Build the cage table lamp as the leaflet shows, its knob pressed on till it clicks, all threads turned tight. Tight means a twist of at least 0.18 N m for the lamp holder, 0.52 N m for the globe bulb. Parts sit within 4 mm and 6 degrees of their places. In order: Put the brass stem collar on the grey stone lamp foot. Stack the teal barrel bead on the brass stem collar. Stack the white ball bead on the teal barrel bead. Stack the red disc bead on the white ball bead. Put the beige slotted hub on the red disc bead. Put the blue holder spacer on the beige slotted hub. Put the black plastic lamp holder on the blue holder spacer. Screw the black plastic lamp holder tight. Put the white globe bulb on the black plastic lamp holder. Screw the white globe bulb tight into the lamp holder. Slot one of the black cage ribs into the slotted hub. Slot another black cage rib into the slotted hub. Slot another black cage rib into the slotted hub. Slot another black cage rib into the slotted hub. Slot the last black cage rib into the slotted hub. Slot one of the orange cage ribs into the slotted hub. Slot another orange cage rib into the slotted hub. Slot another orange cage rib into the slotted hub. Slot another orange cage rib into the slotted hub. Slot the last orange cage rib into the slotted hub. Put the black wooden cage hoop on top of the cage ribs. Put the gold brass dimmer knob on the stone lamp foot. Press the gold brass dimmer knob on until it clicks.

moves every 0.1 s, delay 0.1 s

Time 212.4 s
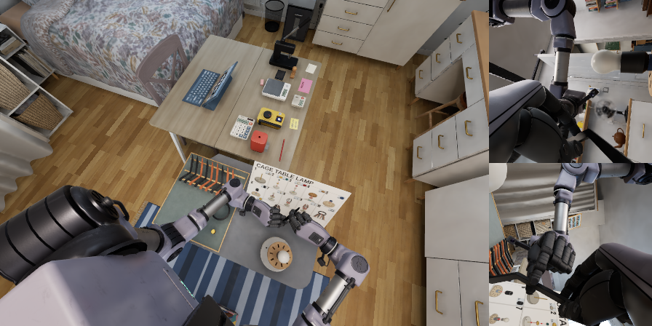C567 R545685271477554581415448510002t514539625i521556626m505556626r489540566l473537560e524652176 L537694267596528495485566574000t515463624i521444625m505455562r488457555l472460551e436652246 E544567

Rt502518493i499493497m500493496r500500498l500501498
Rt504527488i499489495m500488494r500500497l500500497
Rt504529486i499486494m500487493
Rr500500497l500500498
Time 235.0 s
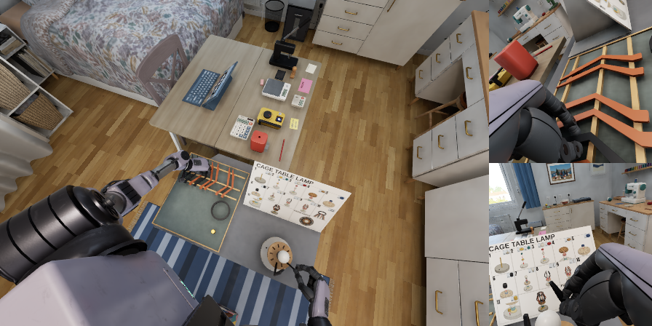C567 R542680224457571555574493567000t515541624i521555625m505555625r488543556l472541550e489632124 L442745336505600500403505475000t514463624i521444625m505457573r489460565l473462558e401640277 E544567

Li498525487m500500497r500500497
Lt508475489m500500497r500500497l500500498
L500501500m500500497r500500497l500500498
Lt511476489m500500497r500500497l500500498
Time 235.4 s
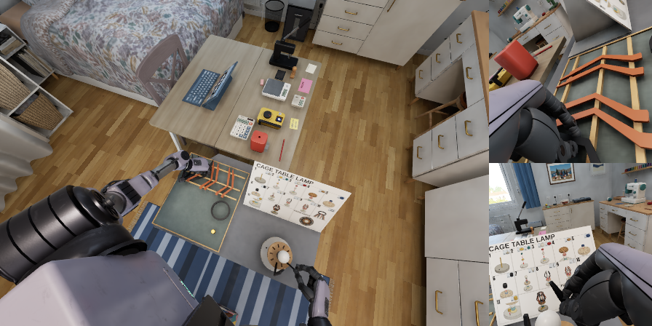C567 R542680224457571555574493567000t515541624i521555625m505555625r488543556l472541550e489632124 L442745336505600500403505475000t509460623i521446624m505457569r489460561l473462556e401640277 E544567

hold
Lt512476489m500500497r500499497l500499498
Rt503527488m500486493
Lt513476489i498524487m500500497l500499498
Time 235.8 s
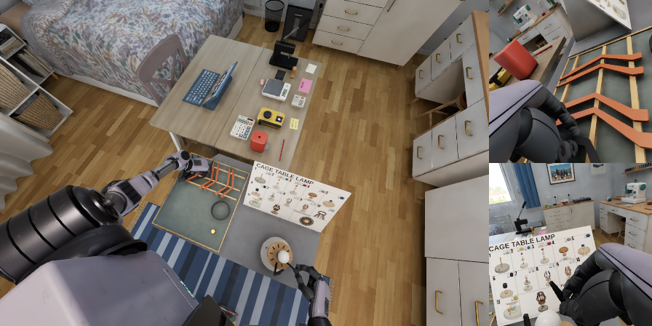C567 R542680224457571555574493567000t515541624i521555625m505555625r488543556l472541550e489632124 L442745336505600500403505475000t510460623i521446625m505457566r488459558l473462553e401640277 E544567

Lm500499498r500499499l500499498
R500501501
R500502501
R500503500 Lm500499499r500499499l500499499
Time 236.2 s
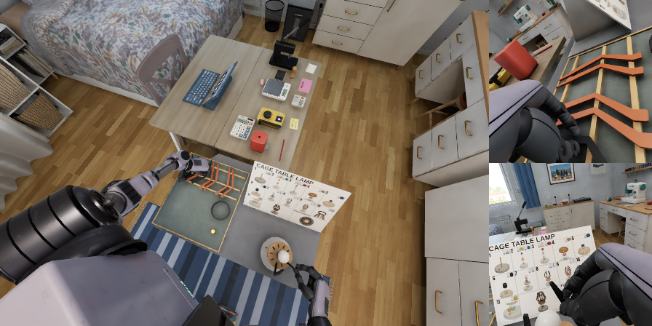C567 R542680224457571555574493567000t514541625i521555625m505555626r488543556l472541550e489632124 L442745336505600500403505475000t512461623i521445625m505456564r488458556l472461551e401640277 E544567

R500503500
R500503500
R500504500 Lt511474488
R500500500
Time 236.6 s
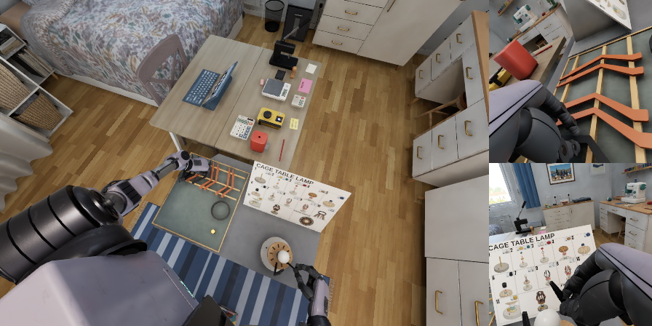C567 R543681224457571555574493567000t514541625i521555625m505555626r488543556l472541550e489632125 L442745336505600500403505475000t512462623i521445625m505455563r488457555l472460550e401640277 E544567

hold
R499500500
hold
hold
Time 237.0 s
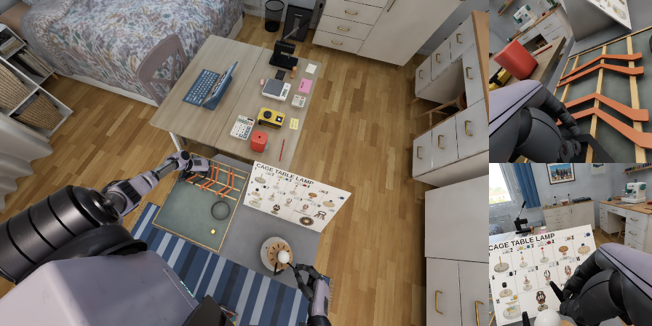C567 R542681224457571555574493567000t514541625i521555625m505555626r488543556l472541550e489632125 L442745336505600500403505475000t513462624i521445625m505455563r488457555l472460550e401640277 E544567

Lt511474488i498525486
hold
R500499499
R500498499
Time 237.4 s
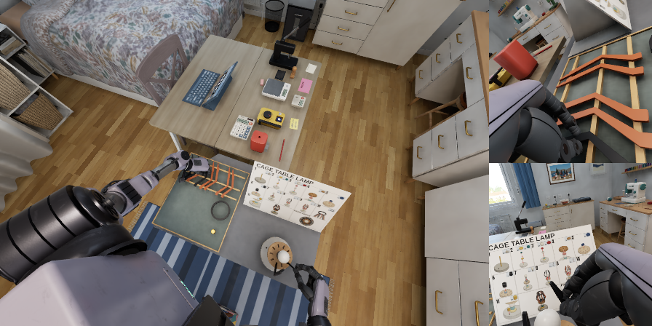C567 R542681224457571555574493567000t514541625i521555625m505555626r488543556l472541550e489632124 L442745336505600500403505475000t516462624i521444625m505455563r488457555l472460550e401640277 E544567

R500497500
R500497501
hold
R500499500
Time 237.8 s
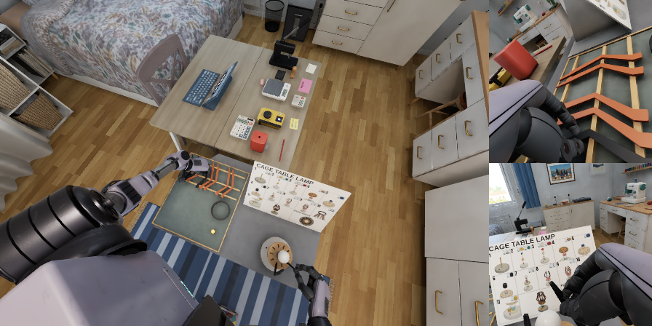C567 R542680224457571555574493567000t514541625i521555625m505555626r488543556l472541550e489632124 L442745336505600500403505475000t517462624i521444625m505455563r488457555l472460550e401640277 E544567

hold
hold
hold
R500500499 Lt505474488
R500501498
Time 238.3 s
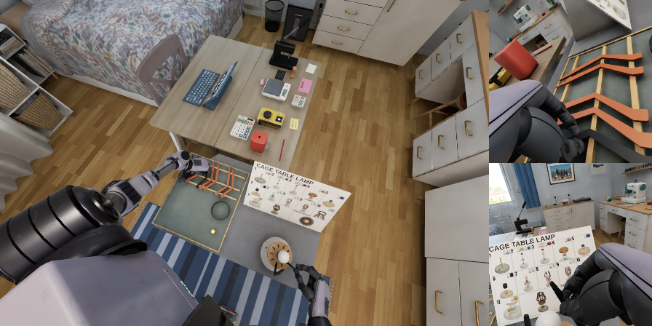C567 R542680224457571555574493567000t514541625i521555625m505555626r488543556l472541550e489632124 L442745336505600500403505475000t517462624i521444625m505455563r488457555l472460550e401640277 E544567

R500501498
hold
R500501499
R500502500
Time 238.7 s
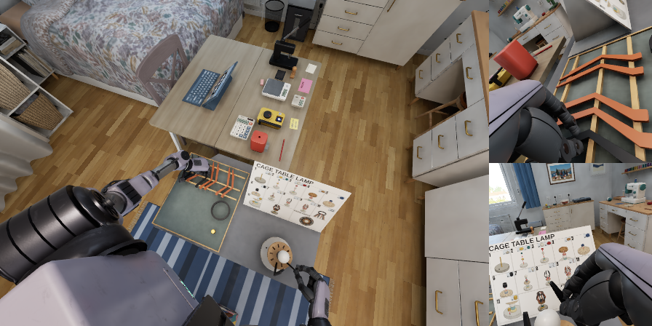C567 R542680223457571555574493567000t514541625i521555625m505555626r488543556l472541550e489632123 L442745336505600500403505475000t516462624i521444625m505455563r488457555l472460550e401640277 E544567

R500503500
R500503500
R500504500
R500505500
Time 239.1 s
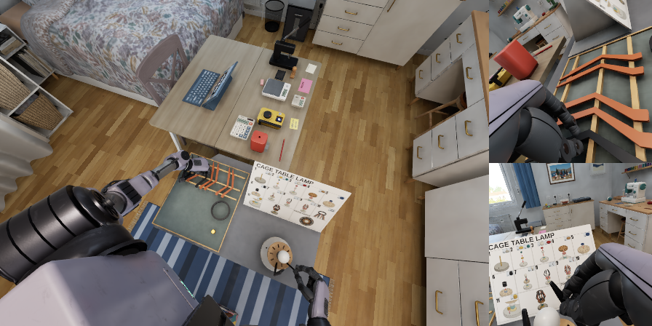C567 R542682223457571555574493567000t514541625i521555625m505555626r488543556l472541550e489632123 L442745336505600500403505475000t516462624i521444625m505455563r488457555l472460550e401640277 E544567

R500505500
R500506500
R500505500
Rt505526488i499484493m500486492
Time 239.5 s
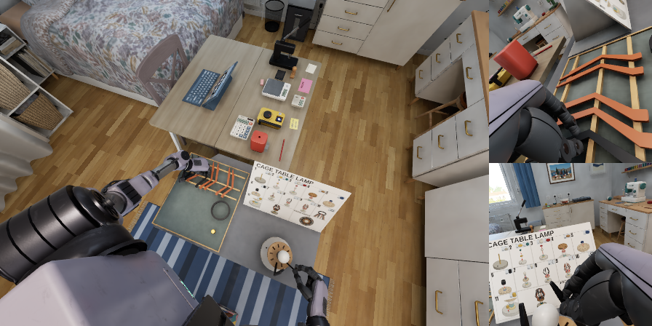C567 R542684223457571555574493567000t514541625i521555625m505555626r488543556l472541550e489632124 L442745336505600500403505475000t516462624i521444625m505455563r488457555l472460550e401640277 E544567

hold
hold
Rt502515494i499491496m500492496 L500490500
Rt500502500i500499500m500499500 L501480500498500500500
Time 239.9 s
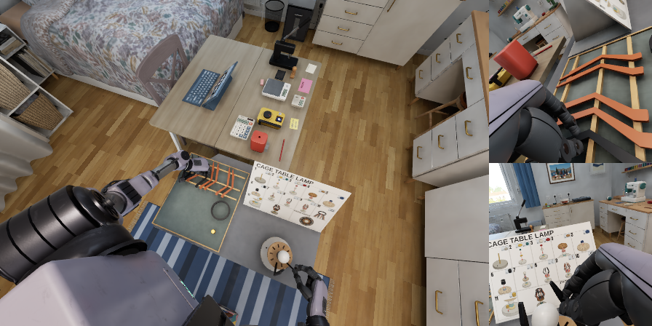C567 R542684223457571555574493567000t515541625i521555625m505554625r488543556l472541550e489632124 L442745336505600500403505475000t516462624i521444625m505455563r488457555l472460550e401640277 E544567

Rt499500500i500501500m500501500 L503470498492499498500
Rt500500499i500501500m500501500 L508463497485499496500
Rt500500499m500501499 L514458496478498495500
Ri500501500m500501500 L519456494473497494500
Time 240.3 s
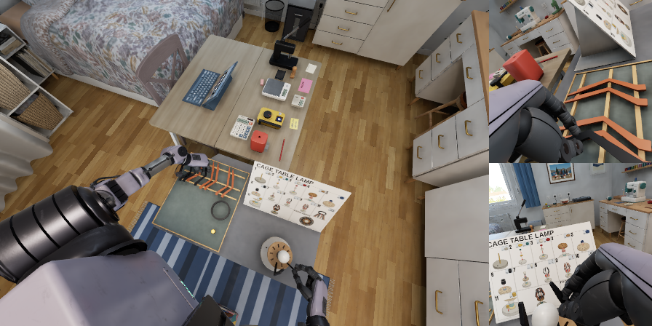C567 R542684223457571555574493567003t514539625i521557626m505556626r488543556l472541550e489632124 L445731334509598485404504473000t516462624i521444625m505455563r488457555l472460550e393636277 E544567

Rt500496500i500505500m500505500 L524455492470497493500
Rt500493500i501506500m500505500r500498504l500498504 L525457490470497493500
R503498497t500494500i500504500m500503500r500499505l500499504 L527459489470497494500
R506495493t500498500i500501500r500499505l500499504 L528461487471497494500
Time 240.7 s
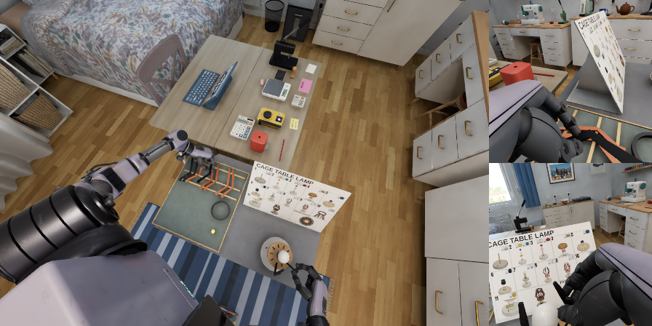C567 R542684223457571555574493567012t514534625i522562625m505561626r488541558l472539552e489632124 L455711329518582446406500467000t516462624i521444625m505455563r488457555l472460550e391631286 E544567

R509490490i500498500r500499506l500499505 L530461486470496494500
R510485489t501499500i500499500m500501500 L531462485470496495500
R511480489501499500500l500499504 L531464485472497495500
R512473491504497499500i500501500l500499502 L532465484471497494500
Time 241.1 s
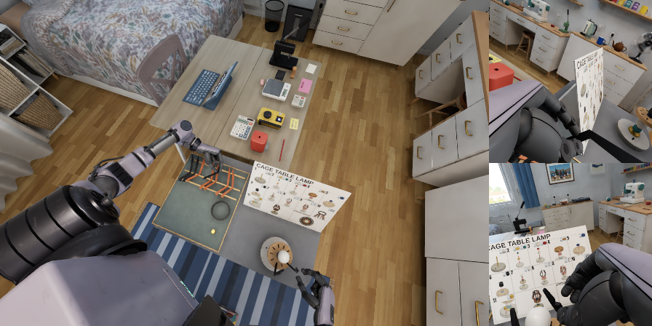C567 R546679219457571555574493567014t515532625i522561625m505561626r489540565l473538558e497629116 L468694321527551418407491464000t516462624i521444625m505455563r488457555l472460550e396632290 E544567

R509469502510492499500r500500501 L531468484473497495500
R505468515516486498500 L529470485475498496500
R502468525520485498500 L529470486475498496500
R500469531522486498500 L530470485474498495500
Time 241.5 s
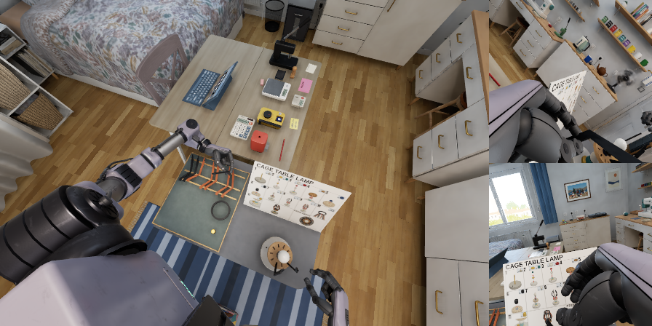C567 R549665222450563560563479575015t515531625i522562625m505562626r489540566l473538560e520619105 L481678314532514406408483466000t516462624i521444625m505455563r488457555l472460550e402635290 E544567

R498471532523488498500 L529471484475498495500t505474488
R497470534526489498500 L529471484475498496500
R498469533528491497500 L530471483474498496500
R498470531530492496500 L531470482473499496500
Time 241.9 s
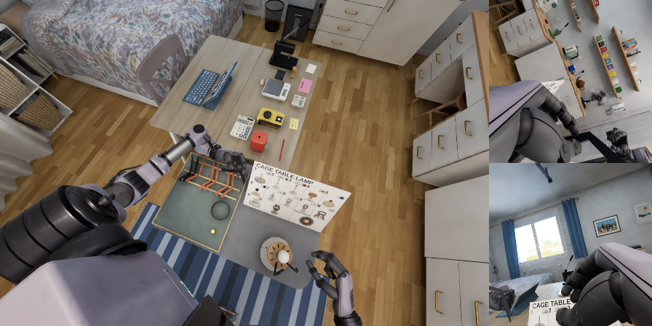C567 R548652236441542569549451572015t515531625i522562625m505562626r489540566l473537560e535623111 L494664307534477409407477471000t514462624i521444625m505455563r488457555l472460550e407639286 E544567

R497471530533493495500 L534468480472499496500
R497472528534495494500 L535467479471499496500
R497474526534497493500 L534468479471500497500
R498475525533498491500 L534468479471500497500
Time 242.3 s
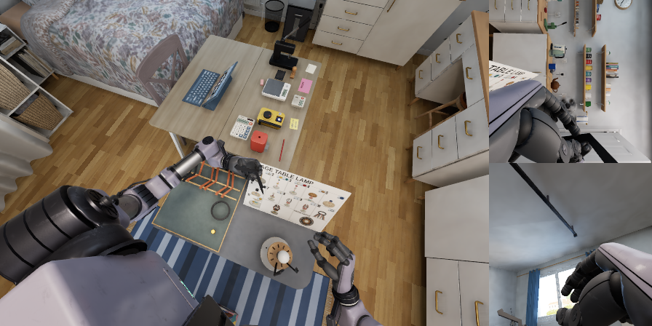C567 R547639248437513577538419544015t515531625i522562625m505562626r489540566l473537560e531639130 L509649299533439428406472481000t513462623i521445625m505455563r488457555l472460550e413645276 E544567

R498476524532499491500 L535466479471500496500t509475489i498526486
R498479522528500492500 L535466478470501496500
R498483518524501493500 L534467478471501497500
R498487513518502494500 L531471479474501498500
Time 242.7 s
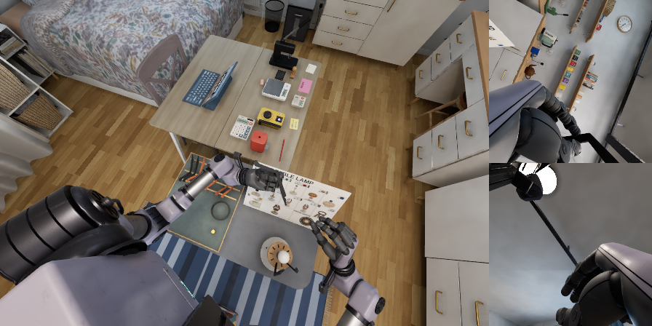C567 R546628258437486576526403504015t515531625i522562625m505562626r489540566l473537560e528649155 L524633291527412461404472495000t513462624i521445625m505455563r488457555l472460550e423651259 E544567

R499491509512501496500 L526475483477501498500
R500496504505500498500 L519481487483501498500
R500499501 L512487492489501499500
L506494496
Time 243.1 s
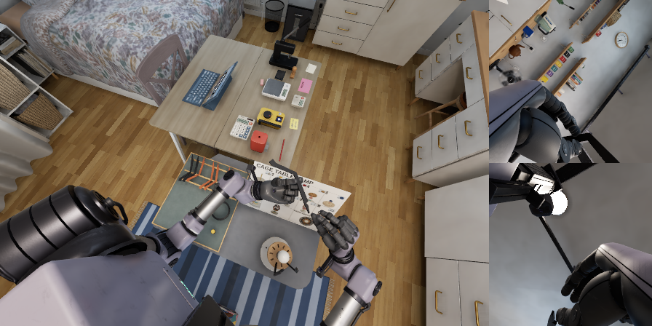C567 R545625261437478574521403488015t515531625i522562625m505562626r489540566l473537560e528651166 L534622285524403490403476505000t513462624i521445625m505455563r488457555l472460550e434651239 E544567

Lt510474488
hold
L500500500500500500500
R500500501 L500500500
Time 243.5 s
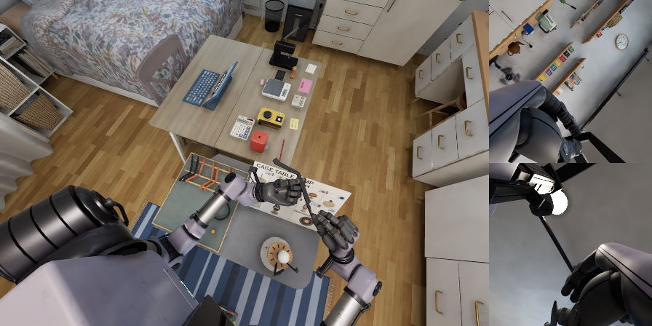C567 R545625261437478574521403489015t515531625i522562625m505562626r489540566l473537560e528651166 L535621285524403492403476506000t515462624i521444625m505455563r488457555l472460550e436651236 E544567

R500500504501498499500
R500499507502495498500
R499499510502493498500
R499499511502493498500
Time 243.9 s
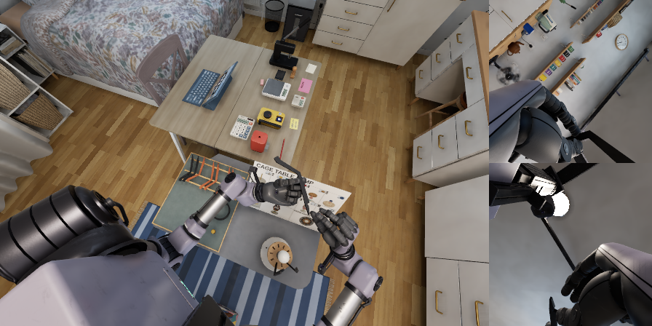C567 R545624263433478571520403488015t515531625i522562625m505562626r489540566l473537560e529651169 L535621285524403492403476506000t516462624i521444625m505455563r488457555l472460550e436651236 E544567

R499499510502494498500
R499499508501495498500
R500499505501496498500
R500499504501497499500
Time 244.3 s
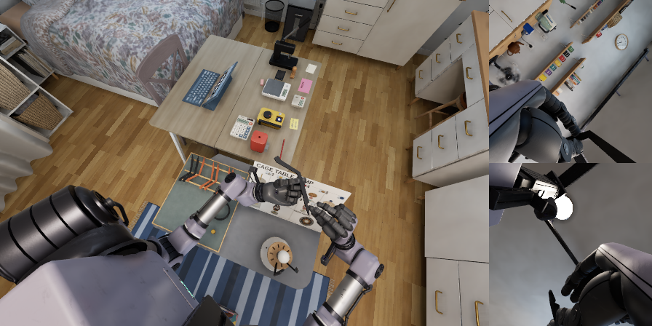C567 R544624267426478564518402487015t515531625i522562625m505562626r489540566l473537560e531651177 L535621285524403492403476506000t516462624i521444625m505455563r488457555l472460550e436651236 E544567

hold
hold
hold
R495499502499503500500 Lt507474488
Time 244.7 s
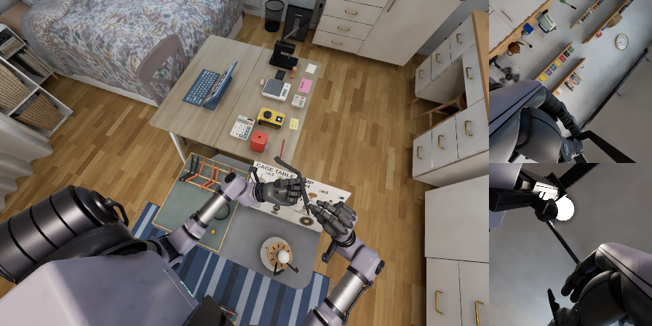C567 R544624267425478562518402487015t515531625i522562625m505562626r489540566l473537560e532650179 L535621285524403492403476506000t516462624i521444625m505455563r488457555l472460550e436651236 E544567

R489497505498506500500
R487497505497507501500
R488497505497506501500
R492497504498504501500
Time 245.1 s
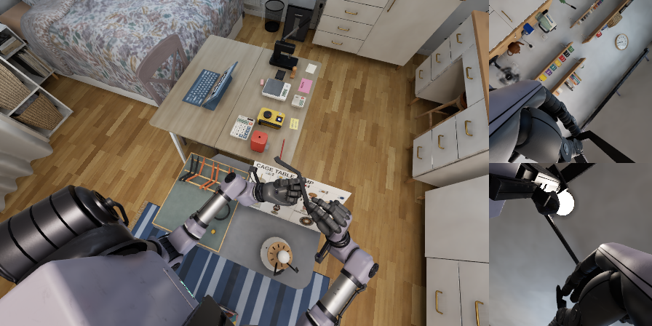C567 R540623269430480569518402489015t515531625i522562625m505562626r489540566l473537560e527651177 L534621285524403492403476506000t516462624i521444625m505455563r488457555l472460550e436651236 E544567

R495498502499503501500t500502500i500498500m500497500
Rt500506500i499494500m500494500
hold
Rt500505500i499494500m500494500
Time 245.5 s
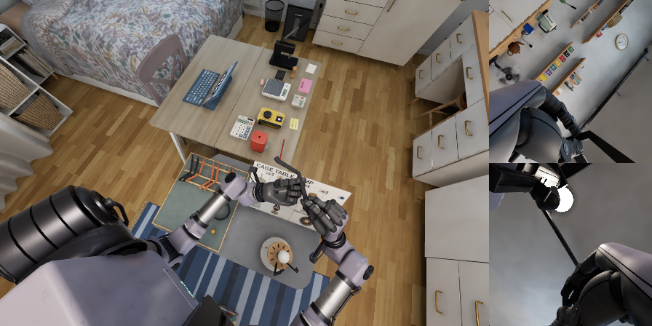C567 R538622270433480572518402489009t515535625i521559626m505558626r489540566l473537560e522652176 L534621285524403492403476506000t516462624i521444625m505455563r488457555l472460550e436651236 E544567

Rt500505500i499494500m500494500
Rt500505500i499494500
Rt500507498i500496499m500497498
Rt502518493i499492496m500493495r500500497l500500498
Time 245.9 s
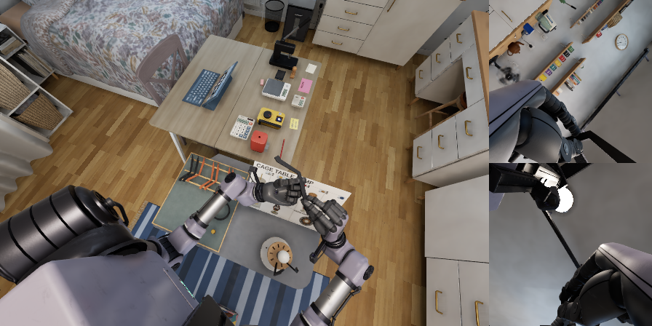C567 R539622270433480571518402489002t515537626i521554627m505554627r489540566l473537560e522652176 L535621285524403492403476506000t516462624i521444625m505455563r488457555l472460550e436651236 E544567

Rt503527487i499488493m500488492
Rt504528486i499487493m500487493r500500497l500500497
Rt504528487i499484493m500485493r500500497
Rl500500498
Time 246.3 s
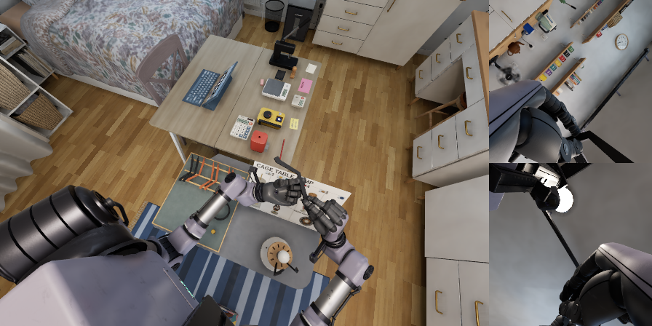C567 R539622270433480572518402489000t515540624i521554625m505554625r489540563l473538557e522652176 L535622285524403492403476506000t515462624i521444625m505455563r488457555l472460550e436651236 E544567

Rr500500497l500500498
Rr500500497l500500498
hold
Rr500501497l500501498
hold
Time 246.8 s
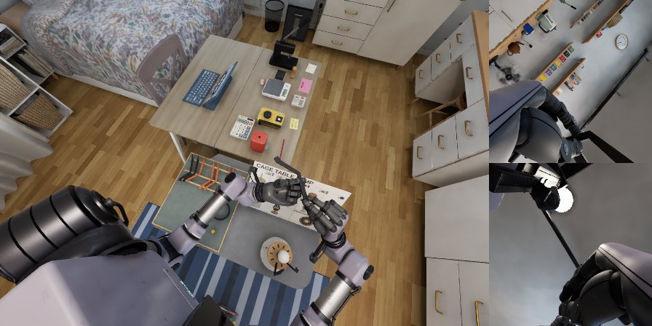C567 R539622270433480572518402489000t515539624i521553626m505553626r488540558l473538554e522652176 L534622285524403492403476506000t515462624i521444625m505455563r488457555l472460550e436651236 E544567

Lt505480492i499520490
Rr500501499l500501498 Lt501493498i499507497
R500500501 L500500500t500501500i500499500
hold
Lt501500500i500499500
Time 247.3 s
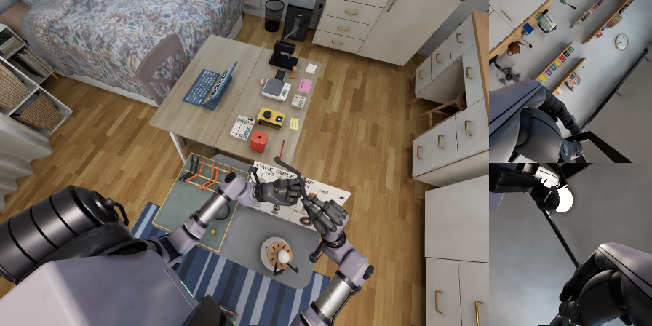C567 R539622270433480572518402489000t515539624i521553626m505553626r488542556l472539551e522652176 L534622285524403492403476506000t515464624i521443625m505455563r488457555l472460550e436651236 E544567

Lt501500500
Lt501502500i500498500
Lt500506500i500494500m500501503r500501503l500501503
Lm500500506r500503506l501502505
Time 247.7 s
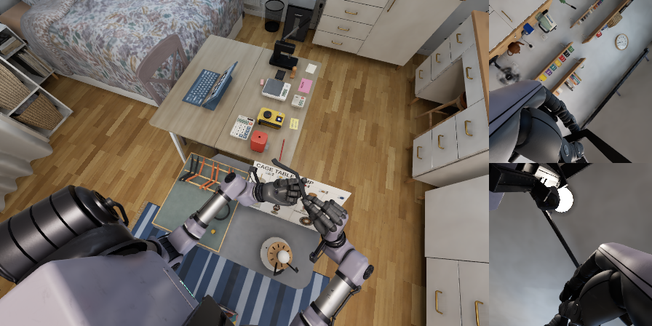C567 R539622271433480572518402489000t515539624i521554626m505552626r488542556l472539551e522652176 L534622285524403492403476506003t516466624i521441625m505455563r488457555l472460550e436651236 E544567

Li500497500m500500506r500502508l501503506
Lt500501500m500500506r500502506l500501505
Lm500501505r500500504l500500504
Lm500501504r500500503
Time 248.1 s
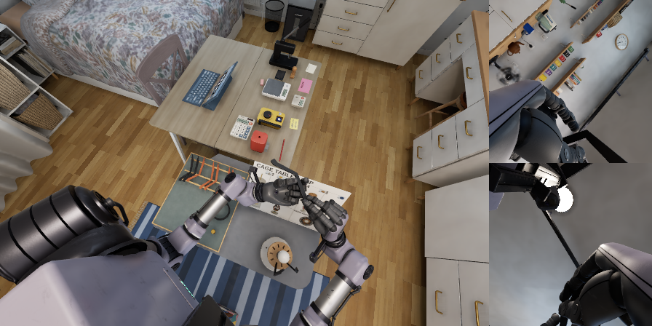C567 R539622271433480571518402489000t515539624i521554626m505552626r488542556l472539551e522652176 L534622285524403492403476506009t515470624i522437625m505456570r489460564l473462557e436651236 E544567

hold
L500501500m500500502
L498509501m500500501
L495518501
L489523496
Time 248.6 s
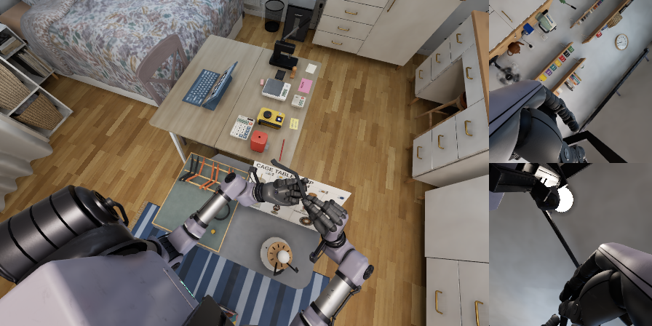C567 R539622271433480571518402489000t515539624i521554626m505552626r488542556l472539551e522652176 L534623285524403492403476506009t515470624i522437625m505457574r489460566l473462559e436651237 E544567

L483522490
L477513481
L474503475
L477499476
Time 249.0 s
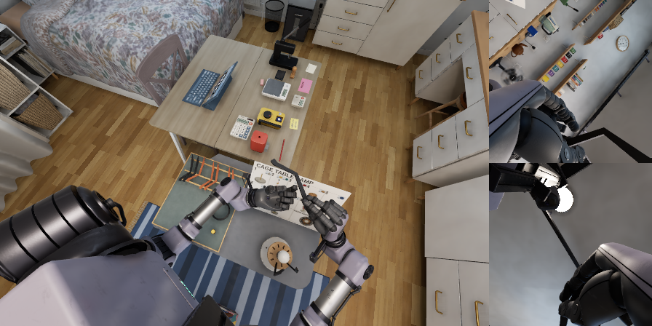C567 R539622271433480571518402489000t515539624i521554626m505552626r488542556l472539551e522652176 L527631281524403492403475506009t515470624i522437625m505457574r489460566l473462559e429651235 E544567

L484499482
L492499491
R500500500
hold
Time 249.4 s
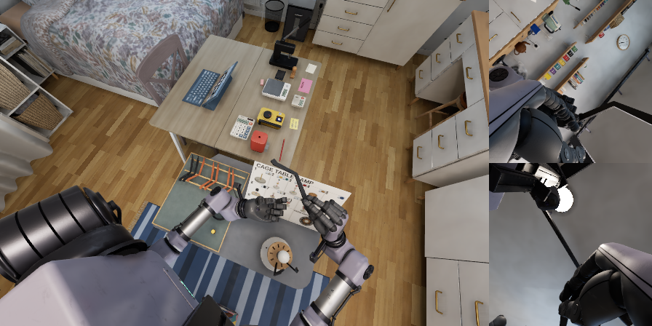C567 R539622270433480571518402489000t515539624i521554626m505552626r488542556l472539551e522652176 L520631273524403492403475506009t515470624i522437625m505457574r489460566l473462559e423648227 E544567

hold
B499500501
B496499510
B489497525
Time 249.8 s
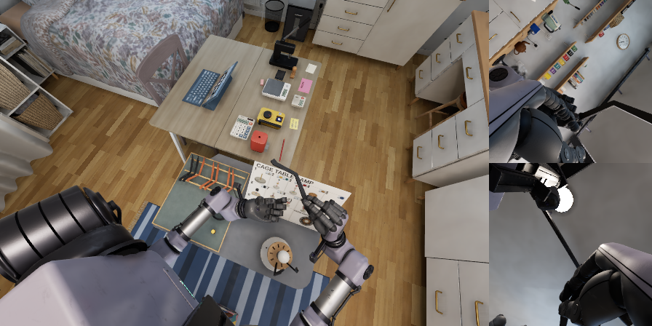C567 R539622270433480571518402489000t515539624i521554626m505552626r488542556l472539551e522652176 L520631273524403492403476506009t515470624i522437625m505457574r489460566l473462559e423648227 E544567

B482494543
B475491556
B473491562
B472491564
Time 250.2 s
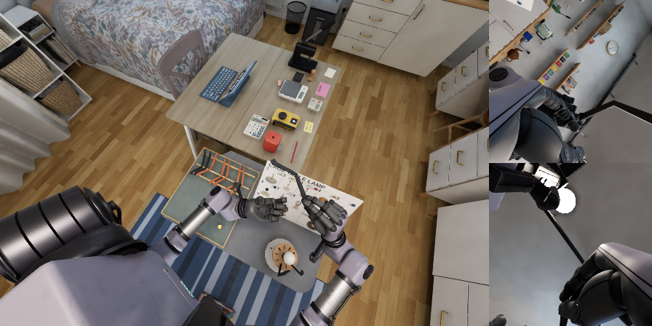C567 R537621270431480570518402490000t515539624i521554626m505552626r488542556l472539551e523651175 L519630272524403492403476503009t515470624i522437625m505457574r489460566l473462559e423647224 E544567

B474492559
B478494549
B486496533
L501499501 B494498515
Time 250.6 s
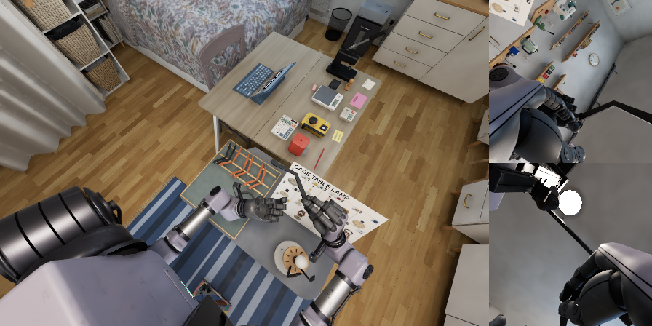C567 R538623274432480570518402490000t515539624i521554626m505552626r488542556l472539551e524653179 L520632276524403492403475504009t515470624i522437625m505457574r489460566l473462559e424649228 E544567

hold
hold
hold
hold
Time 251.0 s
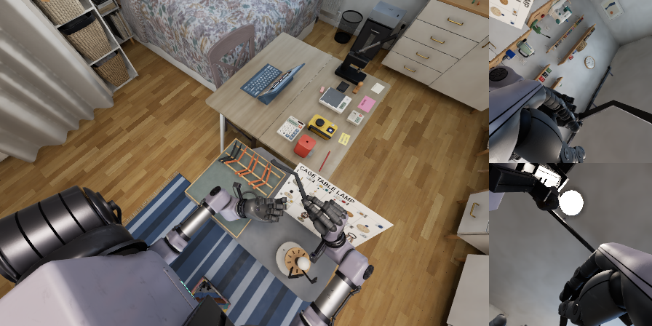C567 R540624275432480571518402490000t515539624i521554626m505552626r488542556l472539551e525654181 L522633278524403492403476505009t515470624i522437625m505457574r489460566l473462559e425650231 E544567

hold
R505506495493499498500
R511513489486497496500
R517519483479496495500
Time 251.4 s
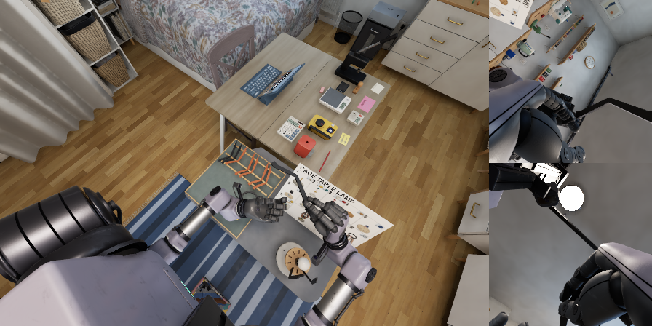C567 R542626274431486571516401497000t515539624i521554626m505552626r488542556l472539551e526654179 L522633278524403492403476504009t515470624i522437625m505457574r489460566l473462559e425650230 E544567

R520523481474497494500
R522527479471498492500t503528487i499483492m500487492r500501500l500501499
R523528478470499492500
R523529477469500491500
